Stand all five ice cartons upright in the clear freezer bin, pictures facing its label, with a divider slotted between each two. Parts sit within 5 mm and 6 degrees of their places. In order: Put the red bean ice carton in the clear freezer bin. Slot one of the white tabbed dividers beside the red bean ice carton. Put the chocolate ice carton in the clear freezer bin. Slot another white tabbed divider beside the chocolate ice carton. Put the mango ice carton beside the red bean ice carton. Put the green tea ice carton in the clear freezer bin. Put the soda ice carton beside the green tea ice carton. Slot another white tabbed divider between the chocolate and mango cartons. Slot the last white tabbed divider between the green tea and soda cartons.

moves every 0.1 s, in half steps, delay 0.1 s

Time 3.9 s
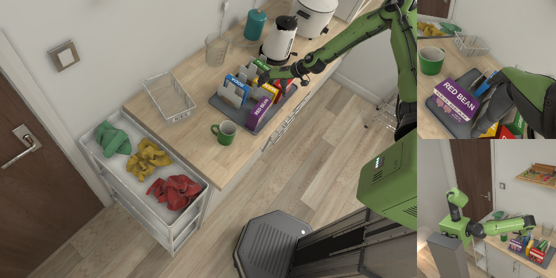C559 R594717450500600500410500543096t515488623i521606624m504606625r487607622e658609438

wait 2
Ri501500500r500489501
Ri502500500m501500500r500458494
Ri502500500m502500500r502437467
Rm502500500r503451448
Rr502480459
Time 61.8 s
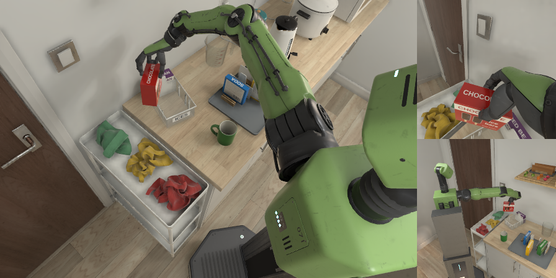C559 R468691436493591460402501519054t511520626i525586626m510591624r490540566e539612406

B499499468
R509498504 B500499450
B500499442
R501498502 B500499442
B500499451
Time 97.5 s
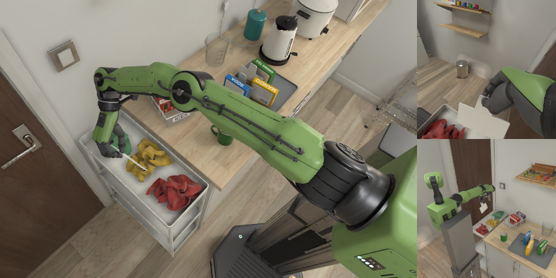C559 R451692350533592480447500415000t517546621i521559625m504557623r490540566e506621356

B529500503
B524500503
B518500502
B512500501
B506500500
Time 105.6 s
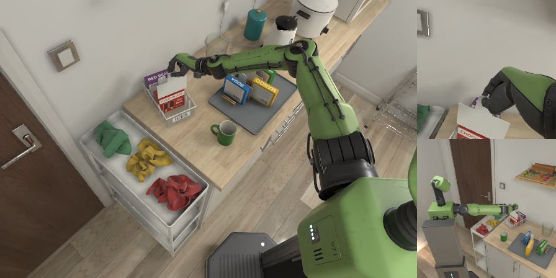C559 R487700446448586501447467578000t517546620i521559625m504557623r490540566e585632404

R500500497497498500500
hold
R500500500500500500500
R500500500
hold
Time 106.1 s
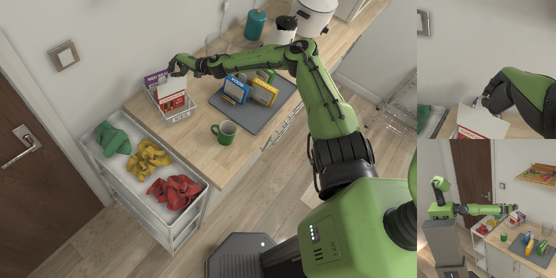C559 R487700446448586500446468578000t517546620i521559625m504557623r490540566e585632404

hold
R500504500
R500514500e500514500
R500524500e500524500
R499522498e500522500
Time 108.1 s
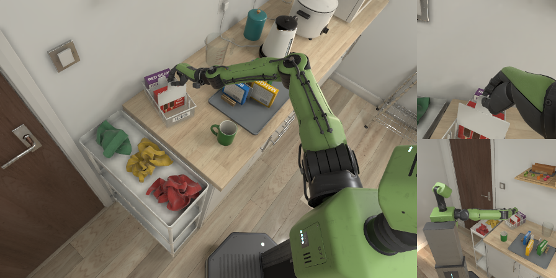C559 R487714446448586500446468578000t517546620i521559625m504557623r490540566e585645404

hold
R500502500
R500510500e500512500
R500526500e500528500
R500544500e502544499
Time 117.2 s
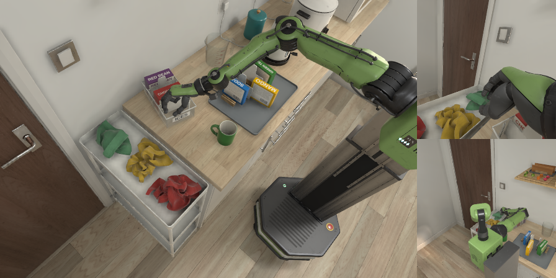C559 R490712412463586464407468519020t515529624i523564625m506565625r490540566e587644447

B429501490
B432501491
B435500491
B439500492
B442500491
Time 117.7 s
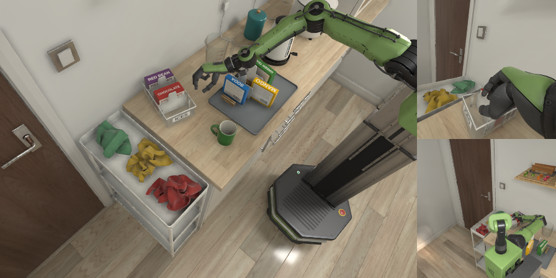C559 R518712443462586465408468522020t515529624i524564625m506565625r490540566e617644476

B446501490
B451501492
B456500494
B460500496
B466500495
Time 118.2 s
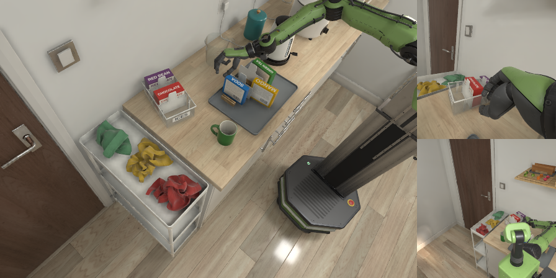C559 R540712467461586466409468525020t515529624i523564625m506565625r490540566e640644497

B472500495
B477500496
R498502498 B483500497
B489500498
hold
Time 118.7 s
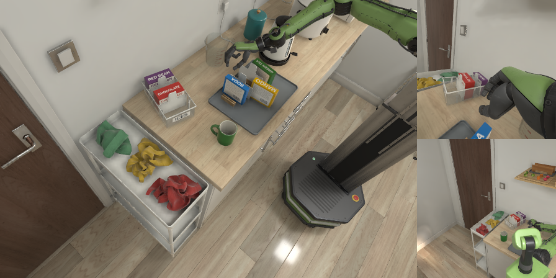C559 R550712477460585467409468526020t515529624i523564625m506565625r490540566e652644507

hold
hold
hold
hold
hold
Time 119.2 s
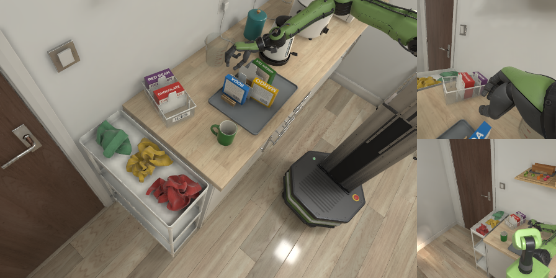C559 R550712477460586467409468526020t515529624i523564625m506565625r490540566e653644508

Rt500495502i501507501m500502501
Rt500476502i501527499m500517501r500500510
Rt500455495i499545493m500540496r498518537
Rt498448485i498549485m498553487r496560546
Rt498461483i497537483m498543485r496579527
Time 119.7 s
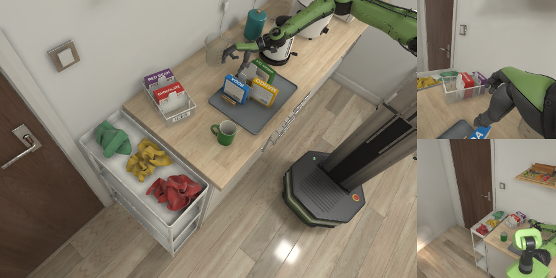C559 R550712478460586467409468526087t515495624i524601622m506594624r489548594e653644508

Rt499478486i498520488r500569499
Rt502491493m499511493
Rt502496496r501514493
Rt501501501i500498502m500499501r500501501
R504502496502492498500t500503502i500499501m500498501
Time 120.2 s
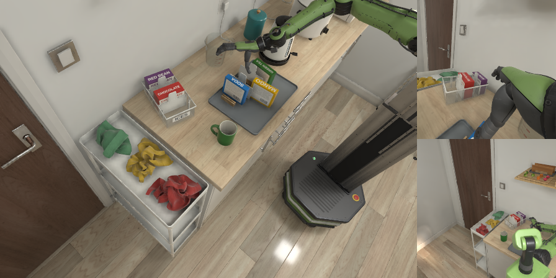C559 R551712478460586467409468526096t515464607i521629608m504629609r487630605e653644508

R506504490506480496500t500502501i500499501m500498501r500498501
R515506485510466494500t500503501i500499501r500499501
R523508481514452493500t500500501m500499501
R531506481518444493500t500501501i500499501m500500501
R535504484520442495500t500505503i500496502m500498501
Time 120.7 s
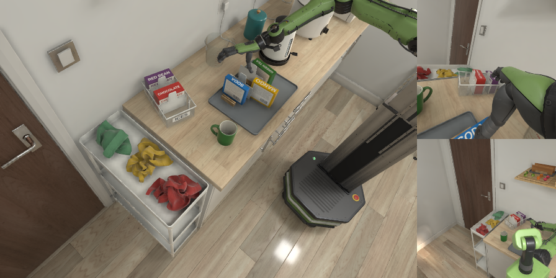C559 R555714474474590465404471497096t515467610i521627610m504627611r487627608e652643507

R539504488520444497500t500500501i500499501m500500501
R541502490520444499500t500499499
R542502494520444501500
R542500496520444505500t500499499
R542500498518444507500
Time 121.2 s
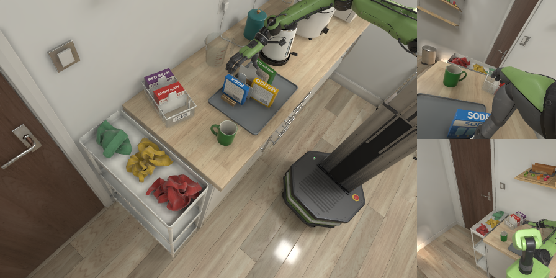C559 R565715472491596474420477445096t515468610i521626611m504627612r487627608e649638505

R540500500518442507500
R538500502518442509500
R536500504518444511500
R536498504515444513500
R536500504513442515500
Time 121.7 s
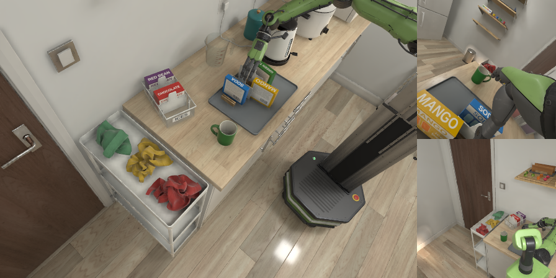C559 R575716473492599486460484410096t515468610i521626611m504627612r487627608e647634502

R532500504511442517500
R530500503509444516500
R528502501507444516500
R528502499505442518500
R526502499503442520500
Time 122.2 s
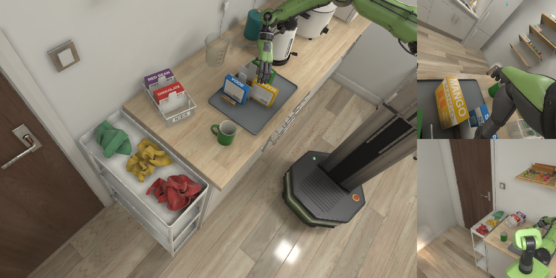C559 R583716474484598488513490401096t515468610i521626611m504627612r487627608e644631499

R526504497501444520500
R526506497499444518500
R526508495497442518500
R528512495495444518500
R530514493493446518500
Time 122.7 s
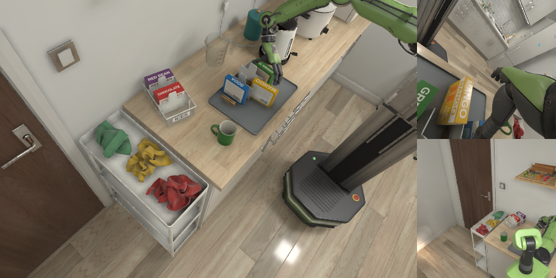C559 R589718473475594477562497421096t515468610i521626611m504627612r487627608e641630495

R526512495493456514500
R518508497496470508500
R510504498498484504500
R504502500
hold
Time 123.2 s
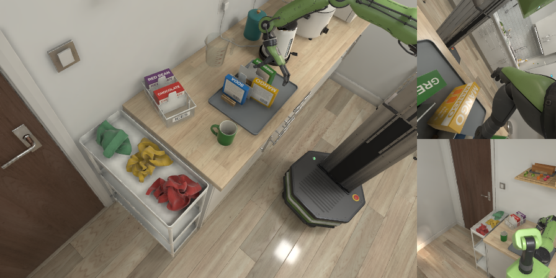C559 R594720471476591465582500443096t515468610i521626611m504627612r487627608e638630492

hold
hold
R500508500e500508500
R500522498e500524500
R500538500e500538500
R498550500e500546500
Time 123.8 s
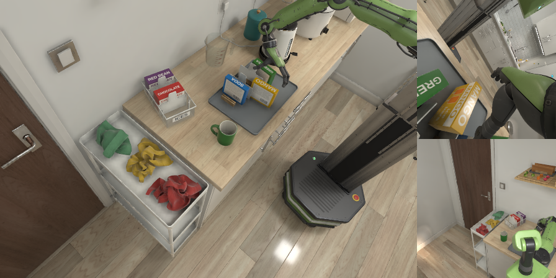C559 R594723471476591465582500442096t515468610i521626611m504627612r487627608e638632492

R498556500e500548500
R498554500e500546500
R500546500e500546500
R498532500e500542500
hold
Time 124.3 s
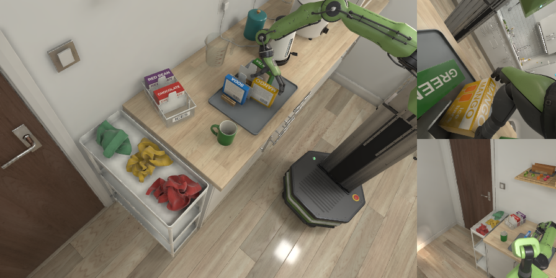C559 R594736471475591466582500442096t515468610i521626611m504627612r487627608e638645492

hold
hold
hold
hold
Rt500503503i500494504m500494504r500493505
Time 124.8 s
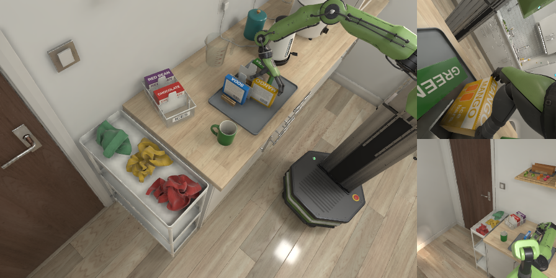C559 R594737471476591465582500442096t515468610i521626611m504627612r487627608e638648492

Rt500510507i500488508m500488508r500488508
Rt500509507i500498501m500499500r500494504
Rt500506503i500498501m500501498
Rt501502501
Ri500496502m500499500r500499501
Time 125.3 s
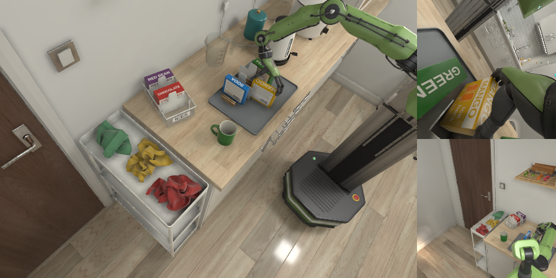C559 R594737472476591465582500442096t515474615i521622614m504622614r487619614e638648492

Rt500502500i500494503m500497502r500497502
Rt500503501i500494503r500497502
Rt500505502i500494503m500497502
Rt500506503i500494504m500497502r500498501
Rt500507504i500493504
Rt500508504i500492504m500497502r500499501
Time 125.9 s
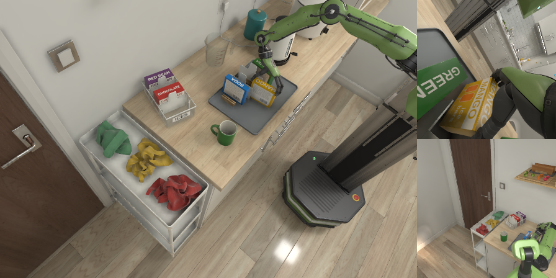C559 R594737471476591465582500442096t515476616i521619615m504619617r487615616e638648492

Rt500509504i500490505m500496502r500498501
Rt501511504i500490505m500495502r500498501
Rt501511504i500489505m500495502r500498501
Rt501512505i500488505m500495502
hold
Rt500513505i500487505m500494501
R498496500t500515505e500492500
R498482500t500516505i500487505e500480500
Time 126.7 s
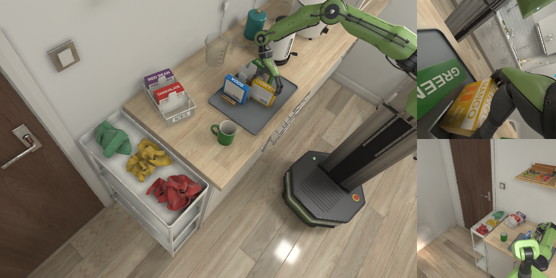C559 R594737471476591465582499443096t515478617i521618617m504616619r488613618e638648492

R500466500t500516505i500487505m500494502e500464500
R502452498t499517505i499486505e500456500
R504442498t499518506i499485506m500493502e500452500
R502440498e500452500
R500444500t500517505e500454500
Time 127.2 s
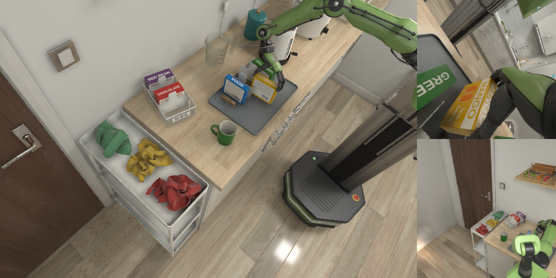C559 R594727471476591465582499443096t515479618i521617617m504616619r488613618e638639492

R502448500t500516505i500487505e500454500
R504452500e500454500
R504450500t499513504i499488504m500494501e500454500
R504450500e500454500
R502450498t499512504m499495501e500454500
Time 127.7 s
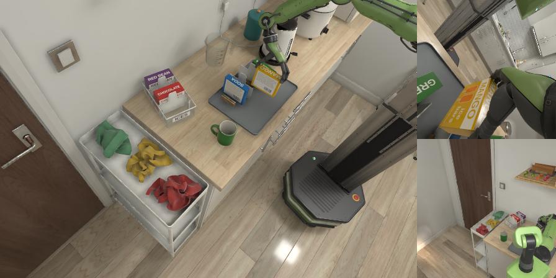C559 R594714472477591465582499443096t516479618i522617617m504616619r488613618e638626492

R502452498e500454500
R502452498i500488505m500494502e500454500
R504456500e500456500
R504468500e500462500
R504482500e500478500
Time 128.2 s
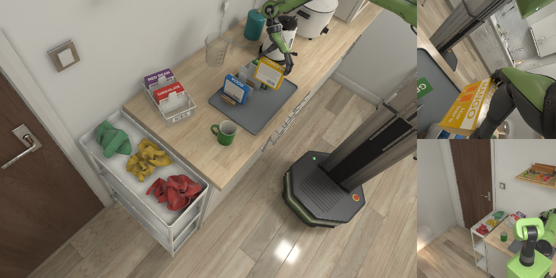C559 R594702471476591465582499443096t516479618i521617617m504616619r488613618e638614492

Rt499511504
hold
Rt499510503
Rt499509503i499489504m499495501
hold
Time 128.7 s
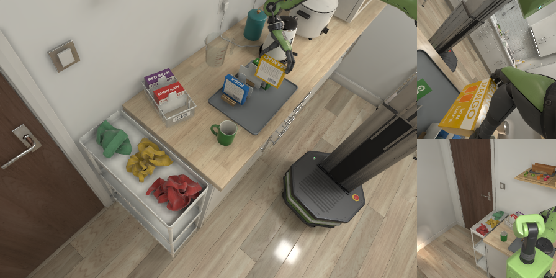C559 R594700472476591465582500442096t516478617i522617617m504616619r488613618e638611492

Rt498509503 B503500500
B510500500
B520500499
B530500498
B540500497
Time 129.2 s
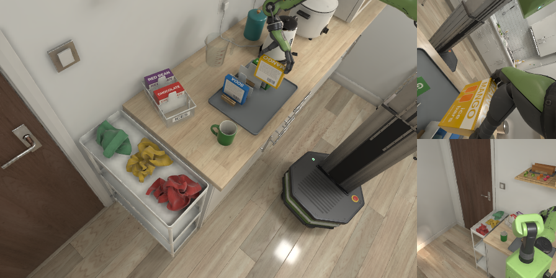C559 R592700470475590465582500442096t516478617i521617617m504616619r488613618e635611489

B549500497
Ri500488505m500494502 B556500496
B561500495
B566500495
B569500495
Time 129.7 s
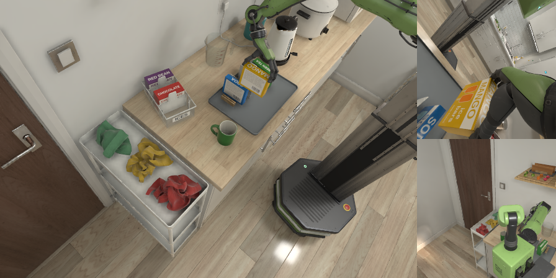C559 R572700455475591466581500441096t516478617i521617617m504616620r488613618e616611474

B571499494
B571499494
Rt498508502i500489504 B569500496
B566500498
B561500496
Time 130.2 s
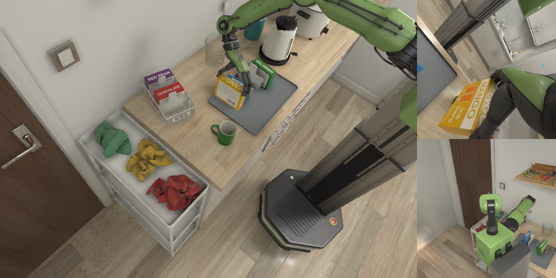C559 R544700435475591466580500440096t516479617i521617617m504616620r488613618e588611454

Rt498506502 B555500495
B548500496
B539500497
B530500498
B520500498
